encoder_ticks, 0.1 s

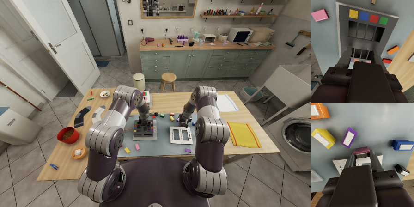R joints 10 51 23 87 0 19 -9, 462 -258 48, 0 0 -100, -2 -100 0, 44. L joints -19 42 26 90 -1 22 111, 438 61 89, -1 1 -100, 100 1 -1, 60. Torso joints 784. Base. Camera 20 -4 856, 65 -2 -76, -3 -100 0
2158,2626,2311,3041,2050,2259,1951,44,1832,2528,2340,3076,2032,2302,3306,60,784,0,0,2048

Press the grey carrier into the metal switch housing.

2159,2628,2311,3040,2049,2259,1951,33,1855,2528,2347,3082,2029,2289,3287,60,784,0,0,2048
